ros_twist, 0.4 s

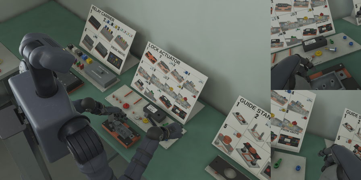R 531 -166 115, 22 25 -94, 97 -14 19, 72, tips 15 -12 123, 15 105 124, 6 43 75, -10 40 67, -22 39 60. L 366 52 67, 9 -44 -89, -99 -17 -1, 46, tips 15 -5 125, 15 -88 125, 6 -43 74, -10 -40 66, -21 -39 60. Camera -113 -804 1388, 38 56 -73, 82 -57 -1

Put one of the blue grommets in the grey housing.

right_twist: {linear: {x: -0.017, y: 0.047, z: 0.008}, angular: {x: 0.46, y: 0.27, z: -0.19}}
right_gripper: {position: 0.071}
right_thumb: {thumb_x: 0.000, thumb_y: 0.000, thumb_z: 0.000}
right_index: {index_x: 0.000, index_y: 0.000, index_z: 0.000}
right_middle: {middle_x: 0.000, middle_y: 0.000, middle_z: 0.000}
right_ring: {ring_x: 0.000, ring_y: 0.000, ring_z: 0.000}
right_little: {little_x: 0.000, little_y: 0.000, little_z: 0.000}
left_twist: {linear: {x: 0.000, y: 0.000, z: 0.000}, angular: {x: 0.00, y: 0.00, z: 0.00}}
left_gripper: {position: 0.045}
left_thumb: {thumb_x: 0.000, thumb_y: 0.000, thumb_z: 0.000}
left_index: {index_x: 0.000, index_y: 0.000, index_z: 0.000}
left_middle: {middle_x: 0.000, middle_y: 0.000, middle_z: 0.000}
left_ring: {ring_x: 0.000, ring_y: 0.000, ring_z: 0.000}
left_little: {little_x: 0.000, little_y: 0.000, little_z: 0.000}
